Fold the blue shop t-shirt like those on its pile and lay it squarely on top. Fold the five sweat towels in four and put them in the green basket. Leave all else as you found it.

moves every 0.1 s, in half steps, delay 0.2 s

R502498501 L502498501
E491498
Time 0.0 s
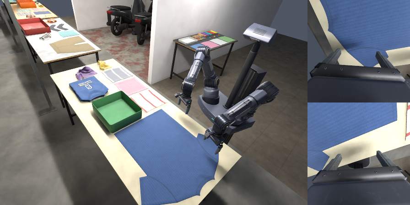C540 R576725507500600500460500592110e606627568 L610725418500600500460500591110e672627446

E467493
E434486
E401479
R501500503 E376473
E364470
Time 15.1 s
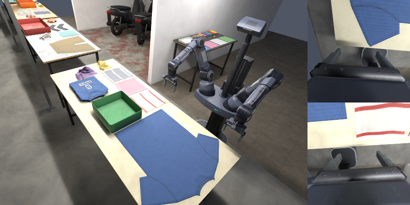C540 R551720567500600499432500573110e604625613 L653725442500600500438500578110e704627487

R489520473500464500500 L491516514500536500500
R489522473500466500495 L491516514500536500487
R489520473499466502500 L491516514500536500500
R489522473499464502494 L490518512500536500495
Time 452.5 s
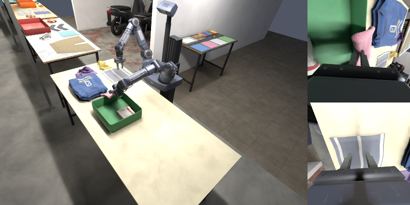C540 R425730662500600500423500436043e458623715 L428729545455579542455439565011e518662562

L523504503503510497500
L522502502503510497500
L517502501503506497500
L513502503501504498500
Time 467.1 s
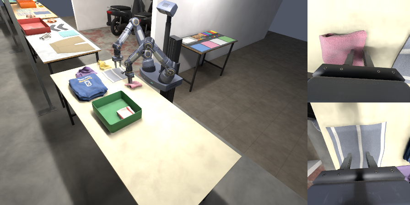C540 R418730671500600500423500436043e458623718 L455756633507599491436511576025e499638621

L504506498502500501496
L507506498
L507506498502500501496
hold
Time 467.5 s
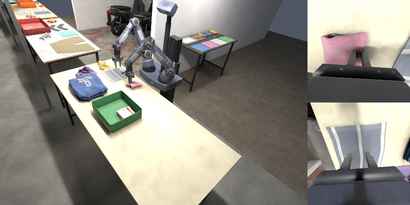C540 R418730671500600500423500436043e458623718 L455756632507599491436511576017e500638621

L504506498502500501496
L505506497
L507506498502500501497
hold
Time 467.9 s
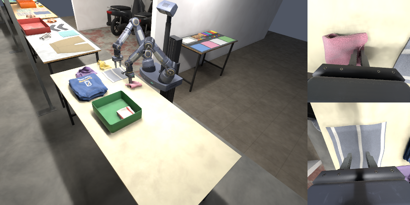C540 R418730671500600500423500436043e458623718 L456756632507599491436511576011e500638621

L504506498501500498497
hold
L504506498
hold
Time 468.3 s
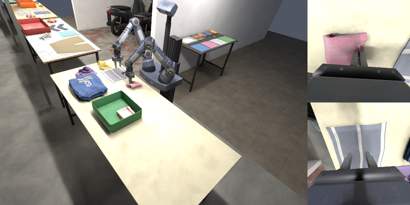C540 R418730671500600500423500436043e458623718 L456756632507599492436511576004e500638621

hold
L504506498500500500490
hold
hold
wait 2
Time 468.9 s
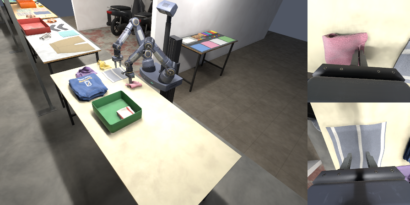C540 R418730671500600500423500436043e458623718 L456756632507599492436511576003e500638620

hold
L504504498502500501500
L505500497
L507494495503500503500
L507486495505500504500
L507480498505500504500
L507476498505500504500
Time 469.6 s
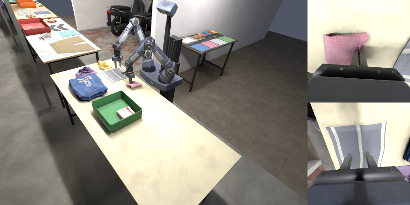C540 R418730671500600500423500436043e458623718 L456755631506600493436509576003e501637619

L505474497505500504500
L504474495506500505500
L505476497506500505500
L505480497505500504500
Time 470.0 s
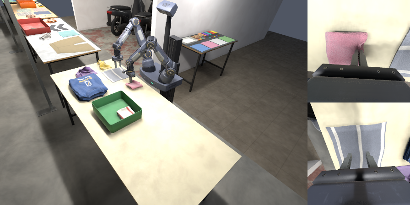C540 R418730671500600500423500436043e459623718 L457751631504600496436506577003e505634617

L504484498
L504490498502500501500
hold
hold
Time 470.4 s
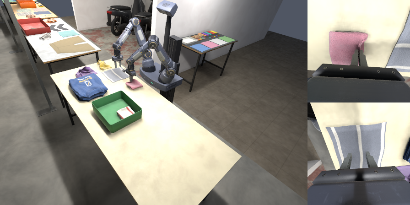C540 R418730671500600500423500436043e459623718 L458746630501600499436501577003e509631614

hold
hold
L502502501
L500504503498500499500
L497508503494500498500
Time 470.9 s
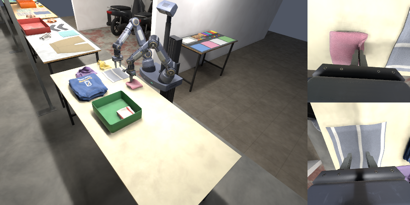C540 R418730671500600500423500436043e459623718 L458746630500600500436501577003e510631613

L497512503491500495500
L498516506489500491500
L498520506488500490500
L498518506489500491500
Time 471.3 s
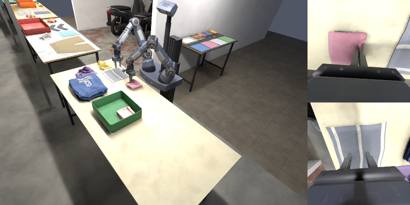C540 R418730671500600500423500436043e459623718 L457748631504600495436506577003e507632616

L498514506492500494500
L499510504494500495500
L500506503495500496500
hold
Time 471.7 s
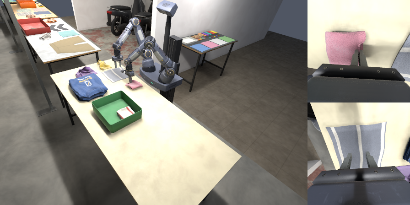C540 R418730671500600500423500436043e459623718 L456752632510599488437515576003e501636622

hold
hold
L502500501497500500510
L500500503497500500518
L498500506497500497500
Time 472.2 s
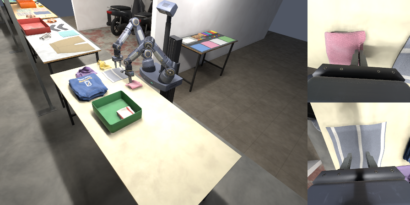C540 R418730671500600500423500436043e459623718 L456753632511598487437517576003e500638623

L496500507495500496532
L496500507495500496500
L498500506495500496526
L497500503495500496500
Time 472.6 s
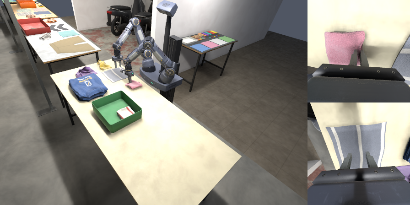C540 R418730671500600500423500436043e459623718 L455753633513598484437520575016e499639626

L497498503
L500498503
hold
hold
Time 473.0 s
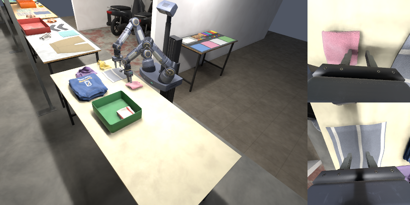C540 R418730671500600500423500436043e459623718 L454753634515597481438524575042e497640628

hold
L503502500
L503504500
L503506497498500499500
L503506497
L503506500
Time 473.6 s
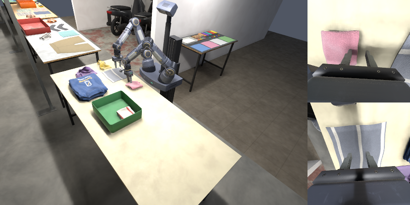C540 R418730671500600500423500436043e459623718 L454753635515597481438524575042e497641628

L503508500
L503508500
L504508498498500499500
L504506498
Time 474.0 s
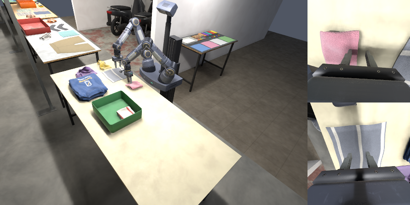C540 R418730671500600500423500436043e458623718 L454755634516597481438525574042e496642629

L503504500
hold
hold
L504498498
L507492495500498500493
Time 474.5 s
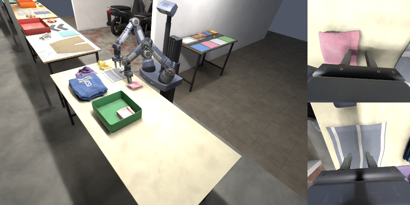C540 R418730671500600500423500436043e458623718 L454756634517597480438526574041e495642629

L509492492
L512494489500500500487
L512502489
L508506491500500500490
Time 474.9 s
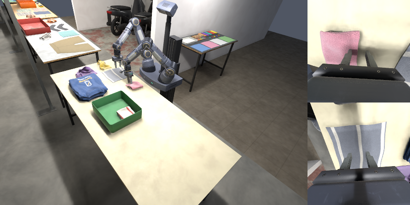C540 R418730671500600500423500436043e458623718 L455755633517597480438526574041e496642628

L505506494
L505504497500500500496
L505502497
L505502497500500503496
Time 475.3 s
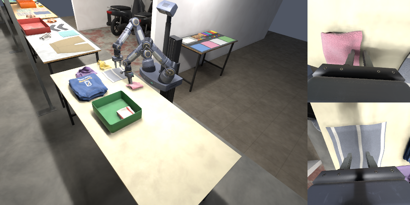C540 R418730671500600500423500436043e459623718 L456756631517596480438526574022e496641628

L507500495
L505500497500500500495
L505500497
L504500498500500500497
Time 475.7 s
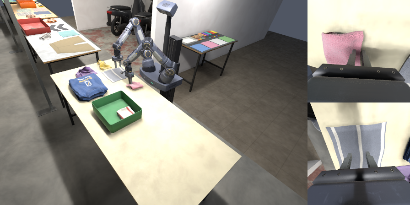C540 R418730671500600500423500436043e458623718 L457756631516597480438526574014e497641627

L505500497
L505500497502500501497
L504500495
L505500497500500500500
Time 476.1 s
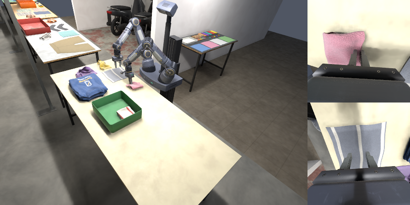C540 R418730671500600500423500436043e458623718 L457756630517596480438526574009e497641627

Le498502493
hold
hold
L503502500500500500497
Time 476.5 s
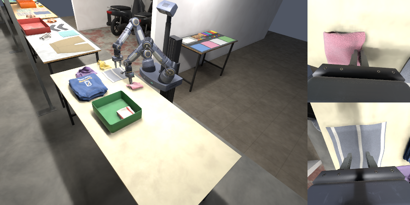C540 R418730671500600500423500436043e458623718 L458756630517597480438526574008e497640626

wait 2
L504500498500500500504
L503500500500500500508
hold
L502502501502500501490
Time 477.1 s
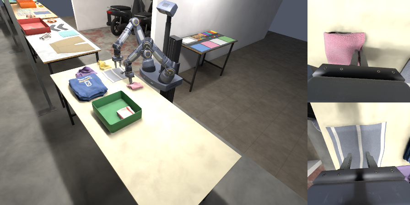C540 R418730671500600500423500436043e458623718 L458756629517596480438526574005e497640626

hold
L503502500
hold
hold
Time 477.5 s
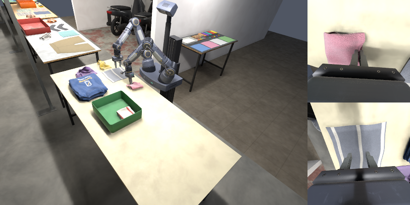C540 R418730671500600500423500436043e458623718 L458756630517597480438526574005e497640626

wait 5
L503500500
L503498500502500501500
L504494498503500503500
L507488498505500504500
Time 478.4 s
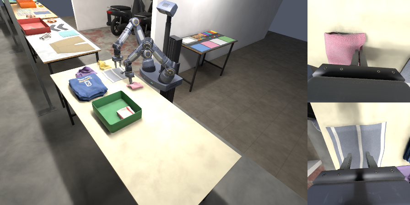C540 R418730671500600500423500436043e458623718 L458755629517597480438526574003e497640625

L507482498506500505500
L505478497506500508500
L505478494508500506500
L507478495506500505500
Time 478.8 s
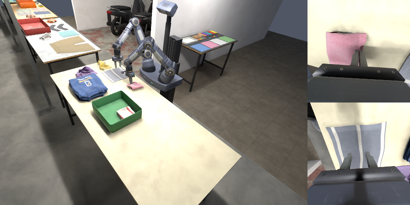C540 R418730671500600500423500436043e459623718 L458753629515597483437522575003e500638623

L507478495506500505500
L505478497506500505500
L505482497506500505500
L505484497505500504500
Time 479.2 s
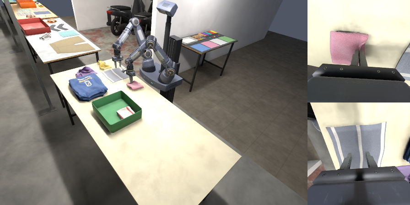C540 R418730671500600500423500436043e459623718 L459749628510599488436516576003e505634619

L505488497503500503500
L503490497503500503500
hold
L503498500
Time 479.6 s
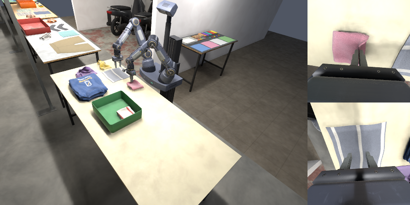C540 R418730671500600500423500436043e458623718 L460746627507599491436512576003e508631617

hold
hold
L503502500
L502504501
L502510501502500501500
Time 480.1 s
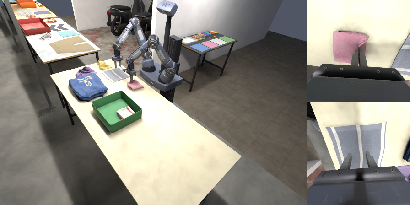C540 R418730671500600500423500436043e458623718 L460745627507599492436511576003e509631616

L500514503
L500518503503500503500
L499518502
L499516502503500503500
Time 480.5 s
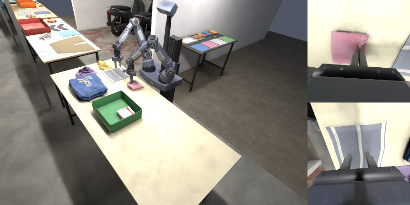C540 R418730671500600500423500436043e458623718 L459748628506600493436510576003e507632616

L500516503
L500512503
L502506501500500503500
hold
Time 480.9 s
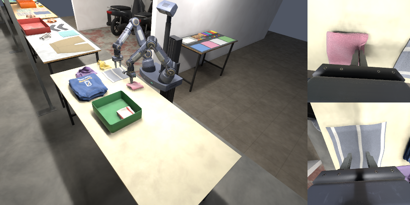C540 R418730671500600500423500436043e458623718 L459752628505600494436508576003e505634616

hold
hold
L497498503502500501510
L495498506503500503524
L495498509503500503500
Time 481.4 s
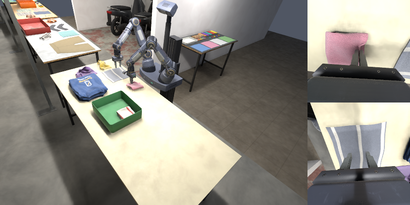C540 R418730671500600500423500436043e459623718 L459752628504600494436507576003e505634616

L497496510505500504530
L504490508
L513482506503500503519
L519480508503502503500
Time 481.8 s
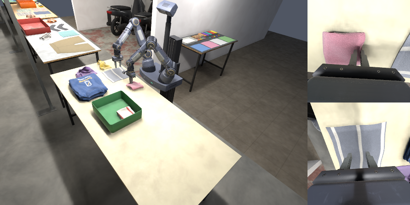C540 R418730671500600500423500436043e458623718 L457752630503600496436504576017e505634616

L522482508503502503500
L525484507503500503500
L528486507
L528490507502500501500
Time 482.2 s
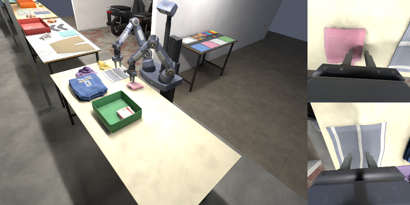C540 R418730671500600500423500436043e458623718 L460748632501600499436502577036e509631615

L528494507502500501503
L529496506
L525496505
L519498502
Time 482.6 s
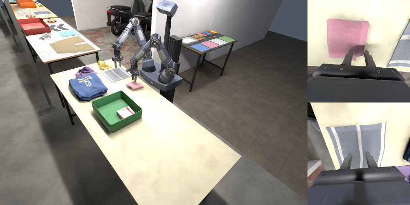C540 R418730671500600500423500436043e458623718 L466746633500600500436500577036e514628615

L512500502
L507498501
hold
hold
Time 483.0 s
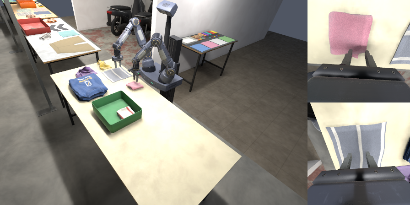C540 R418730671500600500423500436043e458623718 L469746634500600500436500577039e516627615

hold
R507498495 L504496495
R513498487 L506490489
R525500476 L511482483
R535502464 L517476476500500500503
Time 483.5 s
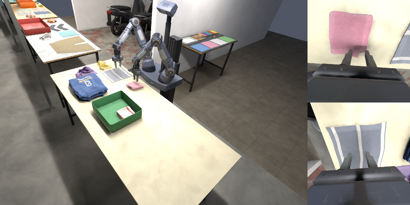C540 R418730671500600500423500436043e458623718 L470746634500600500436500577039e516626615

R543502457 L521472468
R547506453500500500497 L520470462500500500504
R549508450 L524472458
R548508451 L524478458
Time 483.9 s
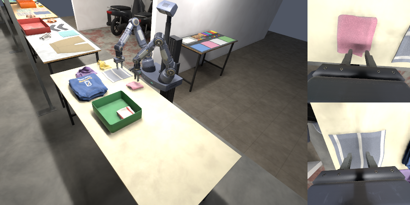C540 R424730664500600500423500436043e458623716 L473741629500600500436500577041e522624611

R551510451 L525482453
R549512452 L525488453
R549516452 L524492452
R549518452 L525494451498500499503
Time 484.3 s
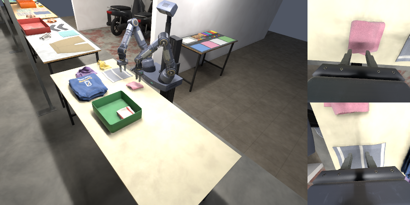C540 R434733653500600500423500436040e455624710 L477736620500600500436500577043e531621606

R548520454500500500497 L525496451
R550522455 L525496451
R547526458 L524496452
R546528460 L522496451
